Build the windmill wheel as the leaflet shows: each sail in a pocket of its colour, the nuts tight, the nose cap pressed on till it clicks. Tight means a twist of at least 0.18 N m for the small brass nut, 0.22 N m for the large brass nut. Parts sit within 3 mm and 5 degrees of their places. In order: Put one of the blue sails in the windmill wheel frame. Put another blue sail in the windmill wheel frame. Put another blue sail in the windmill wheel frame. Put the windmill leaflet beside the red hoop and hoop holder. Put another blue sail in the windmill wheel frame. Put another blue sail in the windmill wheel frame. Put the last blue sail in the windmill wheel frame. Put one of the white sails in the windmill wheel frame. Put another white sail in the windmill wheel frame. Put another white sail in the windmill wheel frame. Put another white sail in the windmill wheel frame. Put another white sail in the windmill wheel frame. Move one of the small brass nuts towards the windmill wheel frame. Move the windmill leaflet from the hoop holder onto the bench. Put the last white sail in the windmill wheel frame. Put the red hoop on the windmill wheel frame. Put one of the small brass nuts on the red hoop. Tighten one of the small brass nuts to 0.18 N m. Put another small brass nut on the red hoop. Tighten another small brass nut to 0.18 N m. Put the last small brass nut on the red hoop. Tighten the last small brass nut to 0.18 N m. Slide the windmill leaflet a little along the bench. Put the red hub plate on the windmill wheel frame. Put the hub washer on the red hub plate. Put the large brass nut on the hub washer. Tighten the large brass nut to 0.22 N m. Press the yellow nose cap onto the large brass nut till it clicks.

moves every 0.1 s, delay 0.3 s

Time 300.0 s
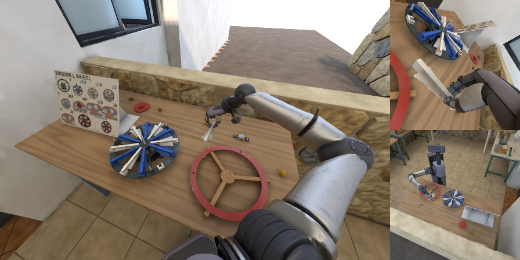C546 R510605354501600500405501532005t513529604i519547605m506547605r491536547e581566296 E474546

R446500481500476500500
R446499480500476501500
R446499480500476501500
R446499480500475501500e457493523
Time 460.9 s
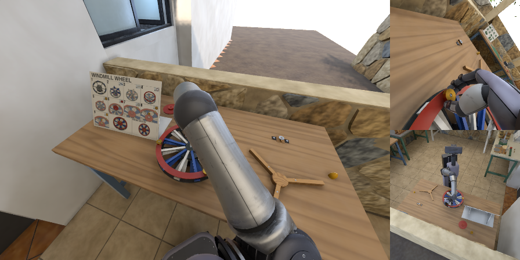C546 R511615367499600500597501474015t509524604i520552605m504552605r492537547e496544302 E474546

hold
Rm501492497
hold
hold
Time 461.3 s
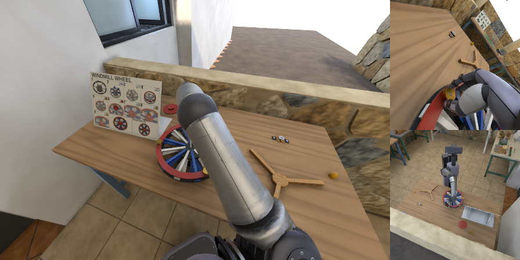C546 R510615367499600500591501458014t510525604i520555605m504549604r492537547e497547305 E474546

R504499504500505500500
R504499504500509500500
R504499504500513500500
R504499504501514500500
hold
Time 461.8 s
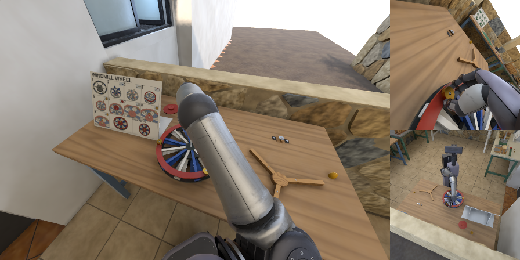C546 R510615367499600500590501455013t511525604i519555605m504547604r492537547e498548307 E474546

R505499504501506499500t515531484i498479491m501494497
hold
hold
R505499503t506532485i493479491
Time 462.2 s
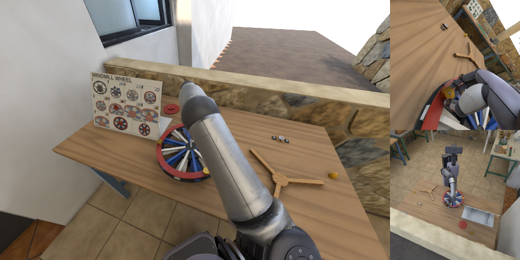C546 R510615367499600500584501445013t511525604i519555605m504548604r492537547e499550308 E474546

Rm500492496
hold
hold
Rt503517495i500489497m500495498
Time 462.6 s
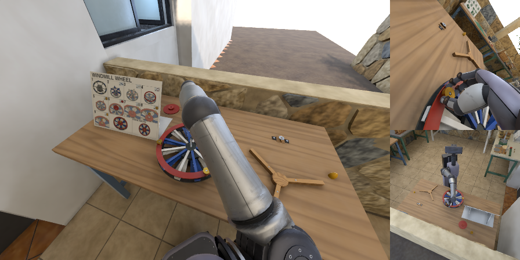C546 R510615367500600501583500444015t519524604i522554605m504550605r492537547e499551308 E474546

R504499501500501500500t499500500i502500500m500500501
Rt500499500i501502500m500502500
R503498502t501498500i501503500m500503500
R502489501t502498499i500504500m500504499
R501477500t500494499i500508500m500509499r500499502
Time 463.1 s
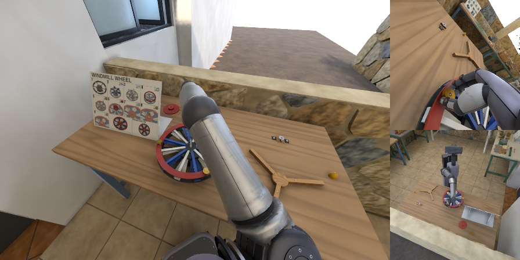C546 R511615367500600500582500443019t517521605i519555605m504551606r492537547e499551308 E474546

R500462499501499500500t496494500i500505500m501510500r500499504
R500451498501498500500t495497500i501503500m501507500r500499504
R501441499500496501500m501502500r500499505
R502435500500494501500r500499504
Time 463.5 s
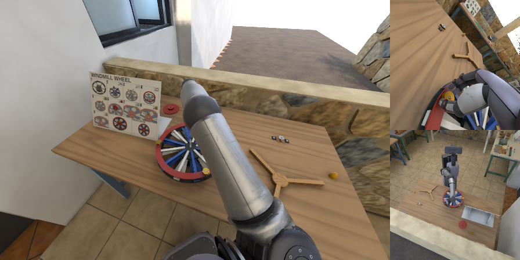C546 R511611367500600500582500443030t518517604i519561605m504558605r492536548e500549307 E474546

R504431501501490502500t499501500r500499504
R505430501501487502500
R507433502501482502500
R509439503501479502500t499500500
